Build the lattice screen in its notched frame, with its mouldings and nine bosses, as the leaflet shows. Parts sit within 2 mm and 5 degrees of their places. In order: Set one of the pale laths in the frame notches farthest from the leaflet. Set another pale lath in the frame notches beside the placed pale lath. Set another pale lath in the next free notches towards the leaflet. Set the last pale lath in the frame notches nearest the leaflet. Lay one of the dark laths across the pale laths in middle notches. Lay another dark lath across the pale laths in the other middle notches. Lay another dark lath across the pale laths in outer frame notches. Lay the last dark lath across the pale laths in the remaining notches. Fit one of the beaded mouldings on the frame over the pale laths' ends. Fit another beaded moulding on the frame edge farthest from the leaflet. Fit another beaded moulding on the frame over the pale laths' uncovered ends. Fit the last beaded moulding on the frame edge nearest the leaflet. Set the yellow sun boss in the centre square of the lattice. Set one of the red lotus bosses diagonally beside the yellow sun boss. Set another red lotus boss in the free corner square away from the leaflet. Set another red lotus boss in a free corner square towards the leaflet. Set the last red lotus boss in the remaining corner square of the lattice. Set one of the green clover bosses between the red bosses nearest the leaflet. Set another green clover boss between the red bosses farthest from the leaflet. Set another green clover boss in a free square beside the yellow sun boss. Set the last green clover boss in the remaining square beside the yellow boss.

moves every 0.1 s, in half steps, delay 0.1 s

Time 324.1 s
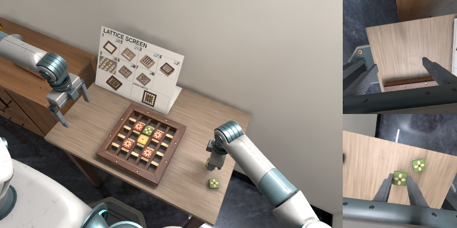C558 R551722332501600502464503407039e591648256 L413706377500600500542500591128e332621396

R352476531506502501500e477512624
R351482529506502498500e470514634
R349486530506502498500e457518647
R349490530506504498500e448516652
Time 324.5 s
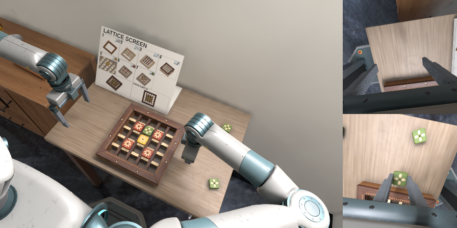C558 R529718337502600505462506408039e588649275 L413705377500600500542500591128e332621396

R349494530507504500500
R352498531507504500500
R351504529
R354508530506502498500
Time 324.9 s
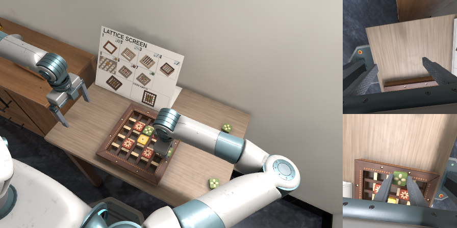C558 R505717342504600509460509409039e578652299 L413706378500600500542500591128e332621396

R360518527506502498500
R374526524506504498500
R409536517
R446538509
